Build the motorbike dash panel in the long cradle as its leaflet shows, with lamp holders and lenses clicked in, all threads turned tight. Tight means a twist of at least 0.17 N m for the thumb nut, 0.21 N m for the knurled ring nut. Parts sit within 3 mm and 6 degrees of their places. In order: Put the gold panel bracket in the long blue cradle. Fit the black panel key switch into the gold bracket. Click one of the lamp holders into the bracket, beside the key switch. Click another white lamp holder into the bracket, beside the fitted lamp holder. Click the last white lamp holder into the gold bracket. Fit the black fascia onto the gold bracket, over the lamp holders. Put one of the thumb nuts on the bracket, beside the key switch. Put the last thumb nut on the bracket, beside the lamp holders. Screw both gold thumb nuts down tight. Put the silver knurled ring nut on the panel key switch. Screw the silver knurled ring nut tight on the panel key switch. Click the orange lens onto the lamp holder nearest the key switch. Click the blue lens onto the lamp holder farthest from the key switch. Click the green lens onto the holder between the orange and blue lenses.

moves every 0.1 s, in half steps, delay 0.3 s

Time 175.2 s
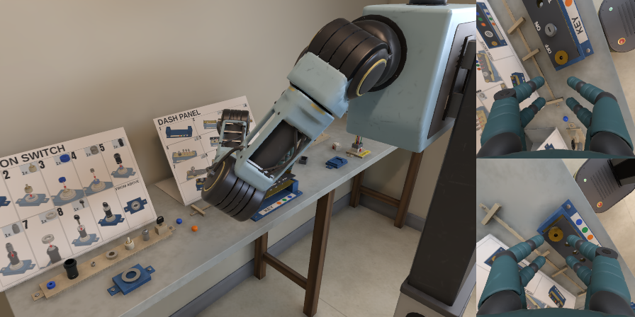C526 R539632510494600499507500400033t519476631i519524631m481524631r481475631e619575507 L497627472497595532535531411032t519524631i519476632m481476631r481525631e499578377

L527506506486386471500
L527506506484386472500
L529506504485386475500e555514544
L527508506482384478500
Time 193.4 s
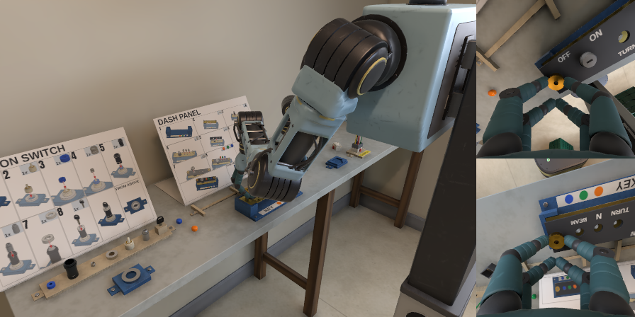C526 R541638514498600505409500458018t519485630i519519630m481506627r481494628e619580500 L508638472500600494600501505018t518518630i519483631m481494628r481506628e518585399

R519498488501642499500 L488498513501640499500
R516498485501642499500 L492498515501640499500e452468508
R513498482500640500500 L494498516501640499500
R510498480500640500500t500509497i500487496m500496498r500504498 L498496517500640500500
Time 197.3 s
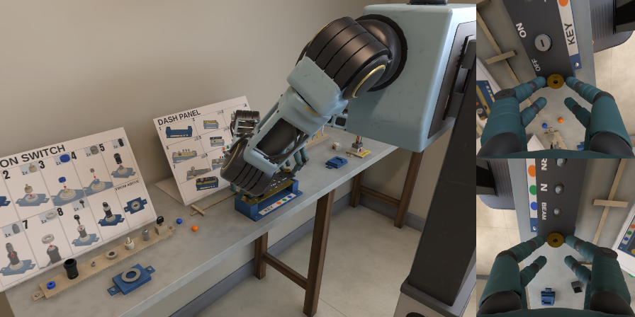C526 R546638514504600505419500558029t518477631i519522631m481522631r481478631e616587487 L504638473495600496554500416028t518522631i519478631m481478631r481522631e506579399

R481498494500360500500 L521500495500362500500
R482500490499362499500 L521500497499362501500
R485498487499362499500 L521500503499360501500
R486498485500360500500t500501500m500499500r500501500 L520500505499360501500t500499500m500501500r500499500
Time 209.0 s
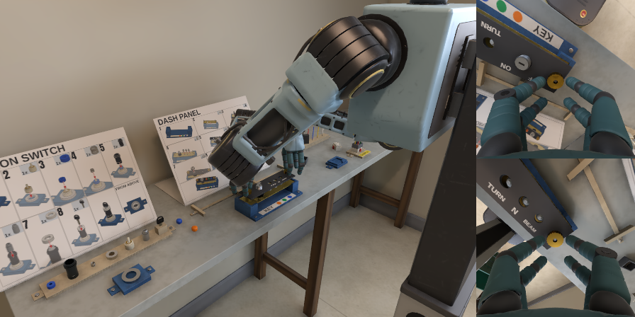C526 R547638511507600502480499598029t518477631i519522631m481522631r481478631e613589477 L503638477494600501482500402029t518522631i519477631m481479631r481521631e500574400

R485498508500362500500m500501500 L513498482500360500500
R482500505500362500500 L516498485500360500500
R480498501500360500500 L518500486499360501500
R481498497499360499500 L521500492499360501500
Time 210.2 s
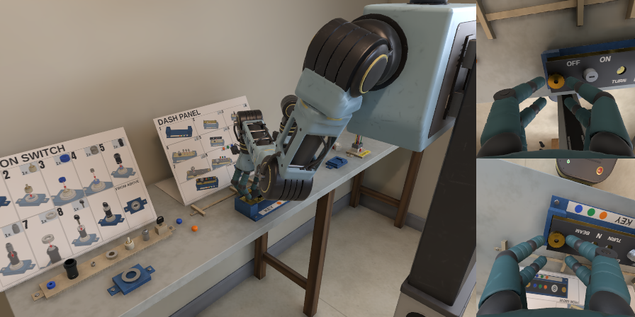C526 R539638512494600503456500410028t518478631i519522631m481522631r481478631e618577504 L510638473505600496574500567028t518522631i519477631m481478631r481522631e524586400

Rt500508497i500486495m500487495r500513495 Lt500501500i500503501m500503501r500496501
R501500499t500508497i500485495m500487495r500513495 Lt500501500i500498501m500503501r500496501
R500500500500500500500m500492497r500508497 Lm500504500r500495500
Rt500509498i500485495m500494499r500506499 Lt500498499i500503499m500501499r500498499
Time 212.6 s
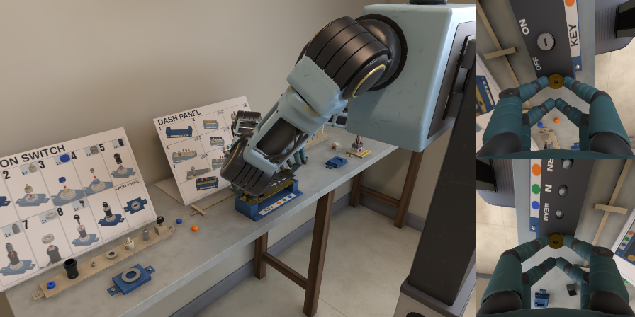C526 R546638513504600504427500569018t518484630i519517630m481507627r481493627e617586489 L503638474494600497542500409018t519517631i519483631m481493627r481505628e506579399

R502498477500640500500 L509498517499642499500
R497498479500640500500 L512498514499642499500
R495498479501640499500t500510497i500487495 L515498511500640500500
R491498481501632499500 L517498508501632499500
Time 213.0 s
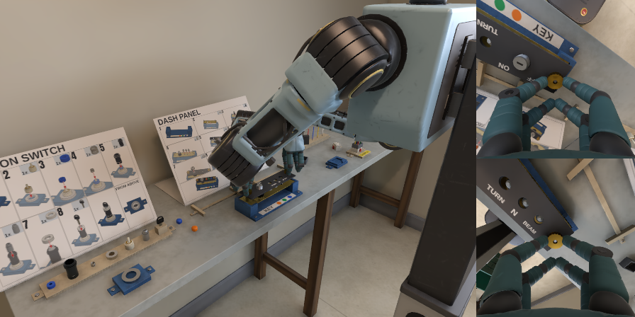C526 R547638510506600500501500600017t518483630i519516630m481507627r481493627e614589478 L503638478494600502462500408018t519516630i519482631m481493627r481505628e500574400

R494498486501594499500 L513498504500594500500
L508498500500550500500
R501500496 L504498498t500492497i500519493
Re502500507 L503498497500504500500
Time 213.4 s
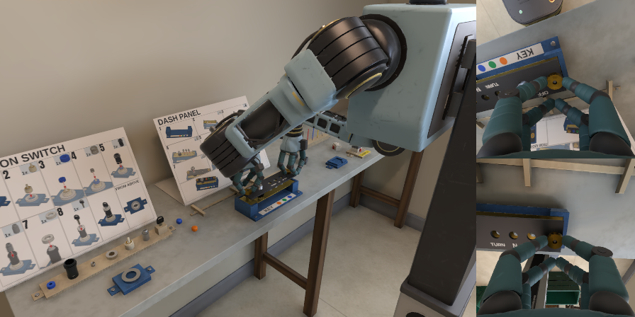C526 R546638507504600495573500568017t518483631i519516630m481507627r481493627e607590466 L506638480498600506407500463018t518516630i519482631m481493627r481505628e496570402

R503498497500500500500
hold
hold
Rt500508497i500490497m500498499r500502499 Lt500494498i500514495m500505498r500495498
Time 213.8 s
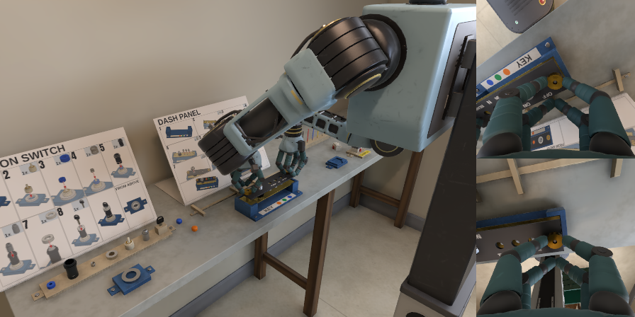C526 R546638507504600495581500558017t518483631i519516630m481507627r481493627e605589463 L506638480498600506403500476018t518516630i519482631m481493627r481505628e496569403

Rt500503499i500497499m500499500r500501500 L500498497500498500500t500498499i500505498m500502499r500498499
R503498497501496501500t500499500i500501500m500501500r500499500 Lt500501500i500499500m500499500r500501500
Rt500497500i500503500m500503500r500497500 L500496497500496500500t500503500i500497500m500497500r500503500
R501496499t500496500i500504500m500505500r500495500 Lt500505500i500496500m500495500r500505500
R503494500500490500500m500504500r500496500 L501494499500490500500t500506501i500495500m500490502r500512502
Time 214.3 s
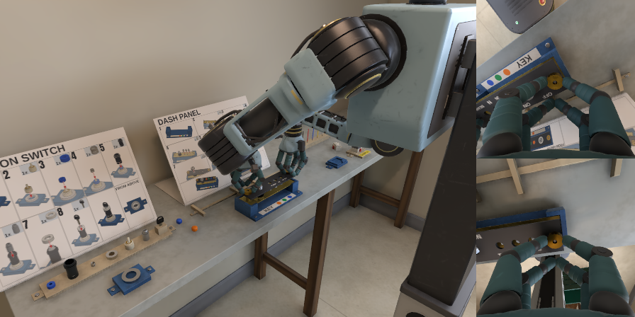C526 R546638507504600495582500558019t518482631i519517630m481507627r481493627e605589463 L506638480499600506403500477019t518517631i519481631m481493628r481506628e495569403

R506496505500452500500t500499500m500507502r500493502 L496496496500452500500t500503501i500498500m500490503r500512503
R509498511500408500500i500502500m500508503r500492503 L490498493500408500500t500501500m500491502r500511502e508510497
R511498515500376500500m500509503r500491503 L487498491500376500500i500501500m500494502
R511498518500364500500t500499500m500507502r500493502 L488498486501364501500m500496501r500504501
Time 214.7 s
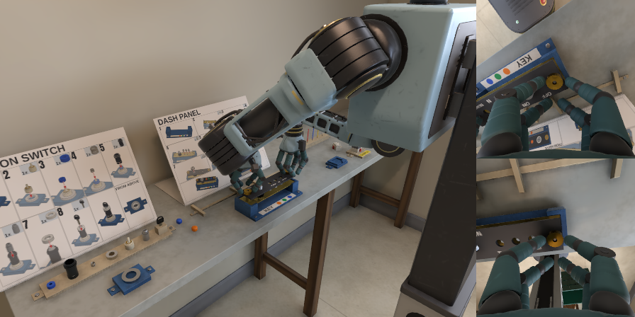C526 R546638506503600495579500561026t518478631i519520631m481511627r481489627e606589464 L506638480498600506404500473029t518522631i519477631m481486629r481513629e495569402

R508498518500360500500m500505501 L492498482500362500500
R504500520500360500500r500497501 L495500479500360500500
R497500519500360500500 L499500477500360500500
R494500519499362499500 L502500477499360501500
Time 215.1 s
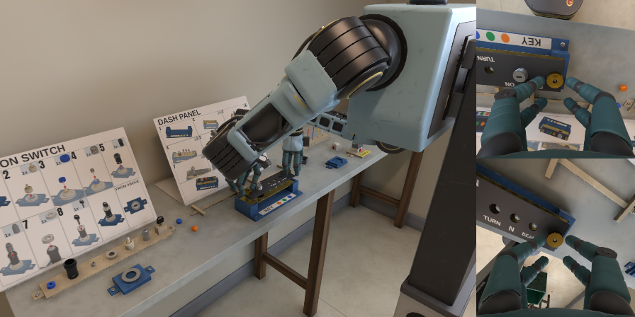C526 R547638509506600499521500598028t518478631i519522631m481520630r481480630e611590472 L504638478495600503444500417029t518522631i519477631m481479631r481521631e497571401

R491498516499362499500 L505500480499360501500
R488498513499360499500 L509500481499360501500
R483498509499360501500 L513498482501360501500
R482498505499360501500 L516498485501360501500
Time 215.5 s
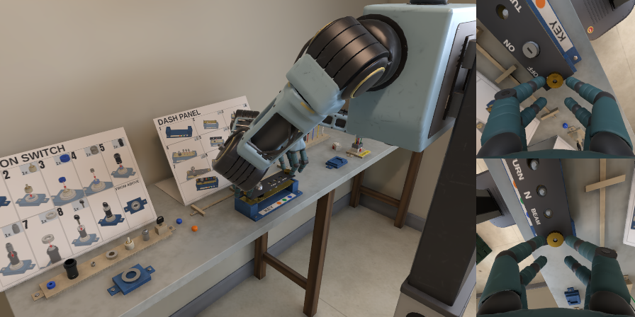C526 R547638513505600504442500582029t518477631i519522631m481522631r481478631e616588483 L503638475495600498523500403029t518522631i519477631m481478631r481522631e502576399

R480498501499362501500 L519498488501360501500e545522500
R481498497500362500500 L521500492499360501500e547520505
R481500494500360500500 L522500496499362501500e550518507
R484500491500360500500 L521500500500362500500
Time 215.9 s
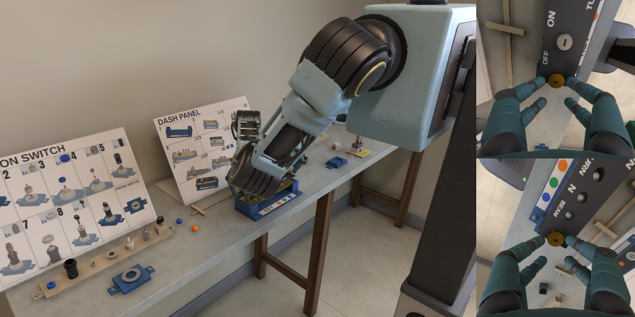C526 R544638515501600507401500512029t518477631i519522631m481522631r481478631e618584494 L505637472497600495587500451029t518522631i519477631m481478631r481522631e510581398

R486498485499360499500 L520500505500360500500
R489498482499360499500r500501500 L519498506500360500500i500502499m500501500r500499500
R492498479500360500500t500504499i500495499m500495499r500506499 L518500510499360501500t500497499i500507498m500506498r500493498
R496500480499368501500t500504500i500497500m500497500r500503500 L513500512499368501500t500497500i500503500m500503500r500497500
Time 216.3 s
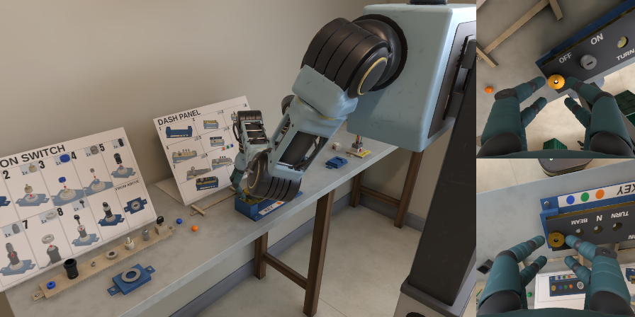C526 R540638514496600505424500435029t518477631i519522631m481522631r481478631e619579501 L509638472502600494595500531029t518522631i519477631m481478631r481522631e519585399

R498502485499406501500i500496499m500496499r500504499 L510502509499406501500t500497500i500505499m500504499r500495499e536500514
Rt500505499i500492498m500492498r500508498 L504504504t500497501i500503501m500502501r500497501
R500502497t500508497i500486496m500487496r500513495 Lt500502501i500501501m500503501r500496501
Ri500486495m500488496r500512495 Lt500502500i500499500m500503501r500496501
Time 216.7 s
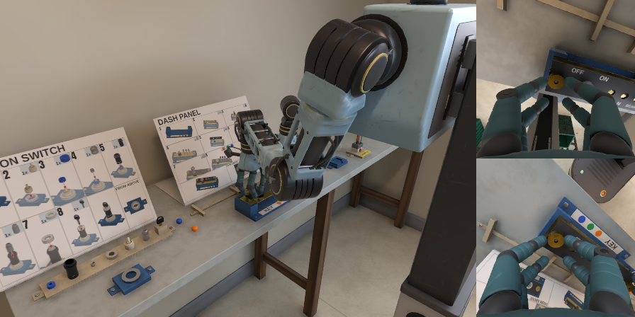C526 R539638510494600501494500400023t518480631i519520630m481519630r481481631e618574507 L511638474506600497543500590023t518520630i519481631m481481630r481518630e530587402

Rt500509497i500484494m500489496r500511496 Lm500504500r500496500
Ri500484495m500494498 Lt500496499i500505499m500503499r500497499
Rr500504499 Lt500491498i500511497m500508497r500492496
Lt500488496i500517494m500513494r500487493
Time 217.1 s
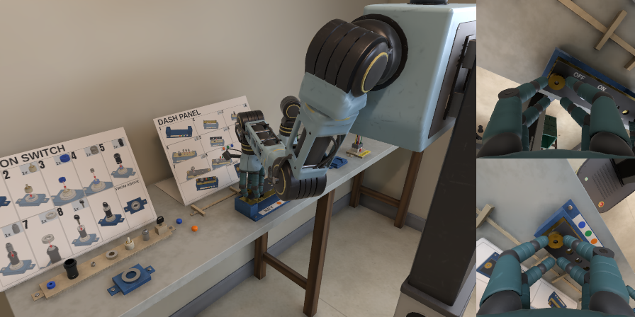C526 R539638510494600499506500400019t518483630i519518630m481508627r481493626e618573508 L512638474506600498531500595024t518521631i519481631m481484631r481514631e532586403

Lt500488496i500517493m500512494r500487494
R501500499501506499500 L501498499500506500500i500517493m500509496
R502500504501542499500 L498498493500542500500m500507497
R503500511500584500500 L495498488500584500500t500491497i500514494m500504498r500496498
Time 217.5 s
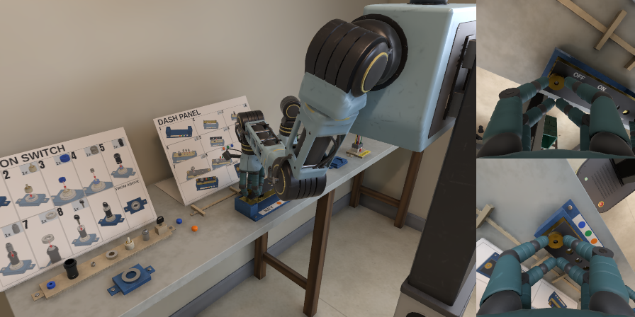C526 R539638510494600499506500400018t518483630i519517630m481507627r481494627e618573508 L512638474506600498532500595019t518519631i519483631m481491629r481507628e531586403

R505500515501616501500 L491498483501618499500t500494499i500510497m500500501r500500501
R509500517501630501500 L488498484501630499500m500501500
R512500514500632500500 L485498487501632499500t500492498i500512496m500503499r500498499
R516500512500632500500 L482498490500632500500t500491497i500514495m500505498r500495498e437484489
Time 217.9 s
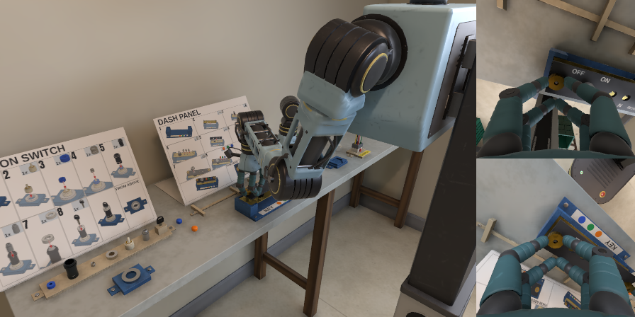C526 R539638511494600501477500403018t518483630i519517630m481507627r481494627e618574507 L511638474505600496558501582019t519518631i519484631m481493628r481505627e529586402

R519500509500632500500 L481500494500632500500t500490496i500515494m500506497r500494497
R519500506501632499500 L480500498500632500500t500489496i500517493m500507496r500493496
R520500502501632499500 L480498501500632500500
R520500499501626499500 L483498504500624500500r500493497
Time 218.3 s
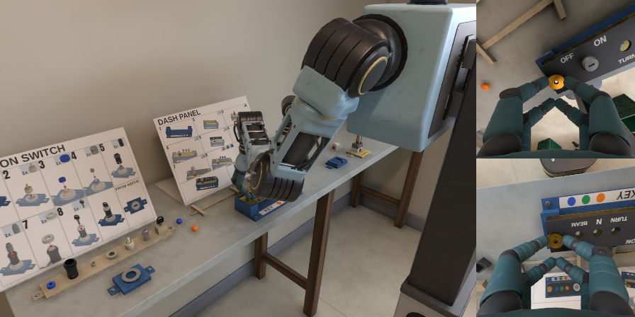C526 R541638514497600505415500447018t518483630i519517630m481507627r481494627e619578502 L508638472501600494598500517018t519518631i519484631m481493628r481506628e520585399

R515500498503588500500 L487498502500588500500
R510500498503546500500
L499498499
R503498497500504500500
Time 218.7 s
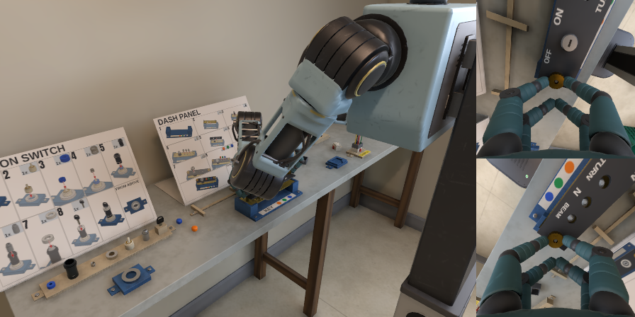C526 R544638515501600505402500520018t518483630i519517630m481507627r481494627e618582495 L505638472496600495583501445018t519517631i519484631m481493628r481505628e511581398

R501498499
hold
R501500499500502500500t501510497i500482492m500494497r500506497 L501498499500504500500t499489496i501520492m500509496r500491496
R506500497500526500500t501511496i500480491m500492496r500508496 L499498501500528500500t499488496i501521491m500511495r500490495
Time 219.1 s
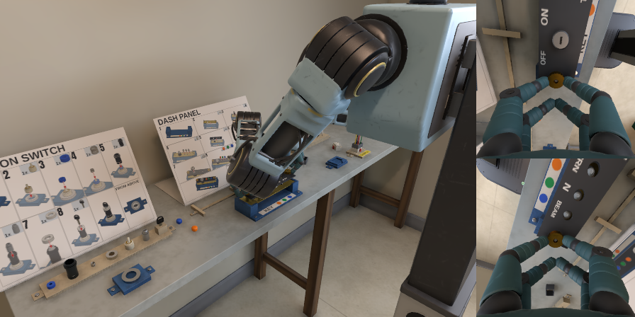C526 R545638515502600506405500532018t518483630i519517631m481507627r481494627e618584493 L504638472496600495576500435017t519517631i519484631m481493628r481505628e509580398

R508500494500552500500t500513496i500479491m500491496r500509496 L496498504500554500500t499488495i501522490r500489494
R511498494500572500500 L495498506500574500500i501522490
R511498491500576500500 L495498506500576500500t500492498i501516494m500505498r500495498
R508500494500556500500m500491496 L496498504500554500500t500494498i501513495m500503499r500497499
Lt500492498i501516494m500505498r500495498
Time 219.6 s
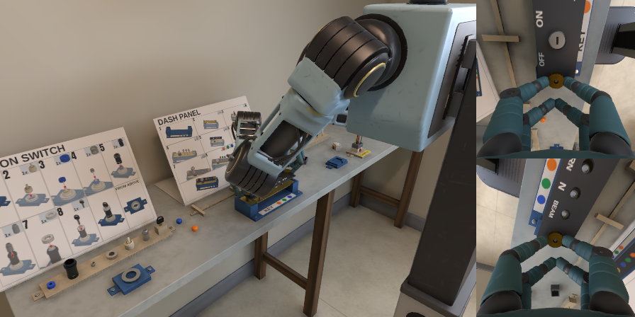C526 R545638514503600505410500544017t519483630i519516630m481506627r481495626e618584492 L504638473495600496567500426017t519517631i519484631m481493628r481505628e508580399

R503500497 L501498499501510499500t499490496i501518492m500508496r500493496
Lt499489496i501520491m500510495r500491495
Lt499488495i501522490m500512494r500489494
Lt499486494i501526487m500515492r500486492
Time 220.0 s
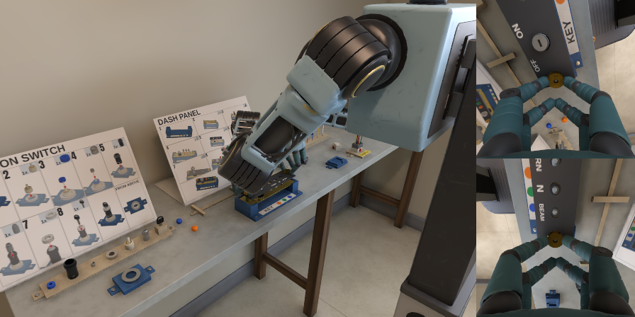C526 R546638513504600504430500572017t518483630i519516630m481506627r481495627e617586488 L503638474494600498538500408017t519517631i519484631m481493628r481505628e505578399

Lt500482492i501531483m500520488r500481488
Lt500482492i501532482
Li501532482r500480488
Li501532482m500520488
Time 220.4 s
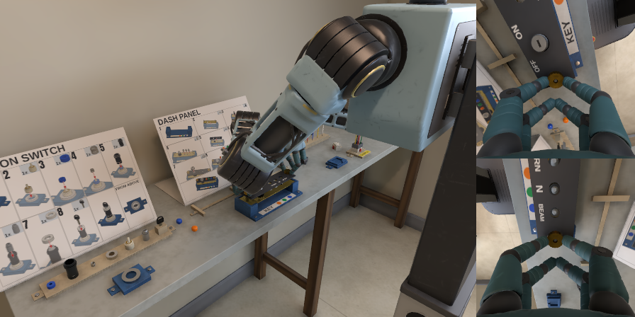C526 R546638513504600504431500572017t518483630i519516630m481506627r481495627e617586488 L503638474494600498537501407017t519517630i519484631m481494628r481505628e505578399

Li501532482
Li501532482
Li501532481
Li501532481
Li501532481
Li502532482
Li502532482
L501498499500504500500i502532482
L500498500500520500500i502532481
L500498503500540500500i502532481
Ri499479491 L500498506500554500500t499482492i502532481
Ri499479491 L500498506500558500500i502531482
Ri499479491 L502498507500560500500i502532482
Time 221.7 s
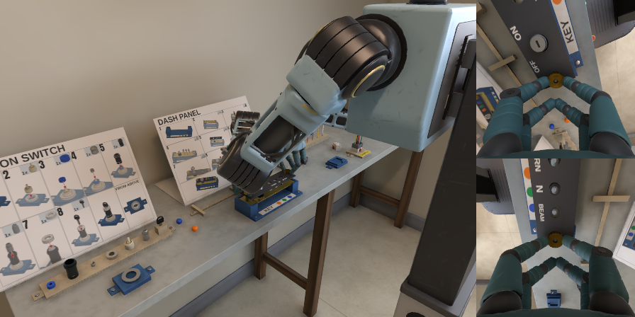C526 R546638513504600504431500572017t518483630i519516630m481506627r481495627e617586488 L503638475494600499532501405016t519516630i519484631m481494628r481504627e504578399

Ri499479491 L503498506500556500500i502532482
Ri499479491 L503498503500540500500i502532482
Ri498479491 L501498499500522500500i502532482
Ri498479491 Li502532482
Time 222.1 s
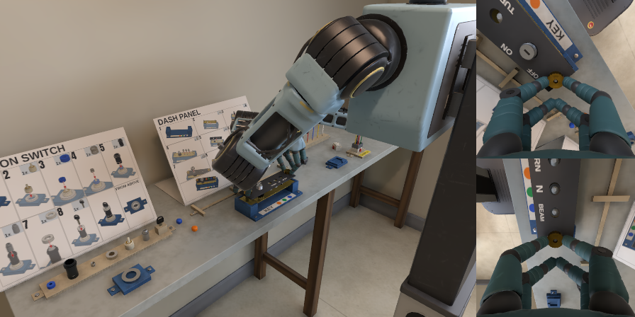C526 R546638513504600504431500572017t518483630i519516630m481506627r481495627e617586488 L503638476494600500504501400016t519516630i519484631m481494628r481504627e502576399

Ri498479491 Li502532482
Ri498479491 Li502532482
Ri498479491 L501498496497498500500t499484494i502529484m500518490r500483490
Ri498479491 L503498494497486500500t499487495i502526487m500514492r500487492
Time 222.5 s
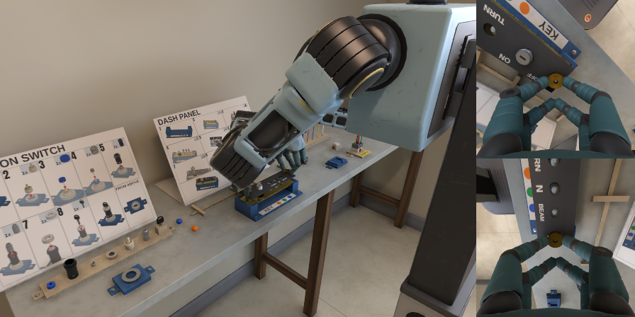C526 R546638513504600504431500572017t518483630i519516630m481506627r481495627e617586488 L503638477494600502486501401016t519516630i519484631m481494628r481504627e501575400

Ri498479491 L501498493500474500500t499489496i503523489m500511494r500490494e500500503
Ri498479491 L501498493500476500500t499490497i503521491m500509496r500492496
Ri498479491 Lt500491497i503519491m500507496r500493496
Rt501512496i498479491 Lt500492498i503518492m500506497r500494497
Ri498479491 L501498496500498500500i503517492m500506497
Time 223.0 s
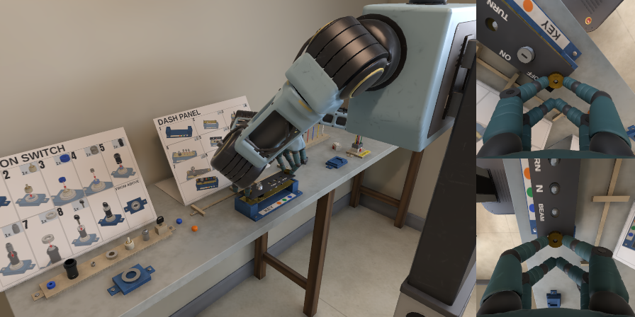C526 R546638513504600504431500572017t518483630i519516630m481506627r481495627e617586488 L503638476494600500495500400017t519517630i519484631m481494628r481505628e501575400

Ri498479491 Lt500493498i503516493m500505498r500495498
Ri498479491 Li503516493
Rt501515494i498476488m500488494r500512494 Li503516494m500504498r500496498
Rt501519492i498471484m500483490r500517490 Li503516494
Ri498470483m500482489r500518489 Li503515494
Rt501520491i498469483m500481489r500518489 Lt500494498i503515494
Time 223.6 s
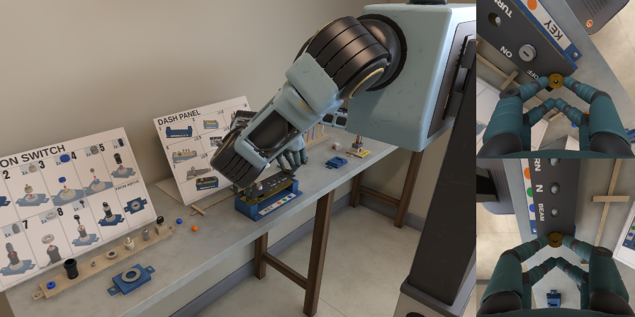C526 R546638513504600504431500572017t518483630i519516630m481506627r481495627e617586488 L503638476494600500499500400017t519517631i519484631m481493628r481505628e501575400

Ri498469483r500518489 Li503515494
Ri498469483 Li503515494
Ri498469483 Li503515494
Ri498469483 Li503515494
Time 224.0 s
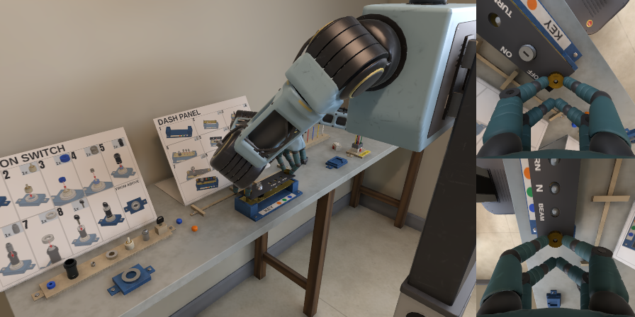C526 R546638513504600504431500572016t519484630i519516630m481506627r481495627e617586488 L503638476494600500499500400018t519517631i519483631m481493628r481505628e501575400

Ri498469483 Li503515494
Ri498469483 Li503515494
Ri498469483 Li503515494
Ri498469483 Li503515494
R501498499501504499500t500520492i498469483 Li503515494
R504498496501520499500i498469483 Li503515493
R505498494501540501500i499469483 Li503515493
R507498493501554501500t500520491i499469483 Li503515494
R505498491500558500500i499469483 Li503515494
R507500490500560500500i499469483 Li503515494
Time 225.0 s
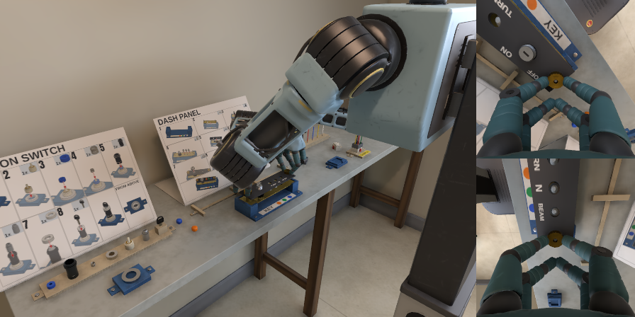C526 R546638513505600504431500573016t519484630i519516630m481506627r481495627e617586487 L503638476494600500499500400018t519517631i519483631m481493628r481505628e501575400

R504500490500556500500i499469483 Li503515494
R504500493500540500500i499469483 Li503515494
Ri499469483 Li503515494
Ri499469483 Li503515494
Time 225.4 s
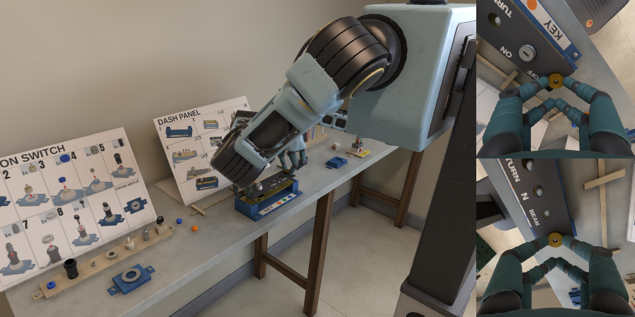C526 R547638512506600502460500591016t518484630i519516630m481506627r481495627e616588483 L503638476494600500499500400018t519517631i519483631m481493628r481505628e501575400

Ri498469483 Li503515494
Ri498469483 Li503515494
R501498499501504501500i498469483 Li503515494
R501498496501518501500i498469483 Li503515494
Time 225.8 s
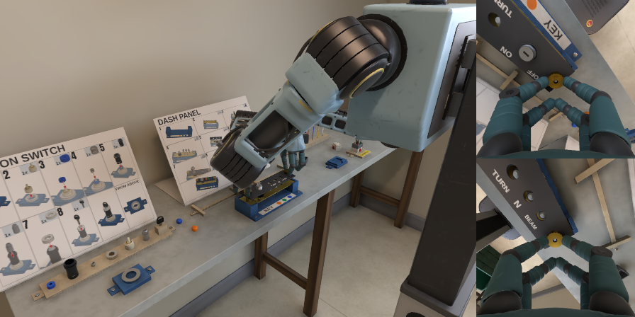C526 R548638511506600501475501597016t518484630i519516630m481506627r481495627e615588481 L503638476494600500499500400018t519517631i519483631m481493628r481505628e501575400

R503498494500536500500i498469483 Li503515494
R502500491501546499500i498469483 Li504515494
R502500491501548499500i498469483 Li504515494
R501500493500536500500i498469483 Li504515494
R501500496500520500500i498469483 Lt499494498i504515494
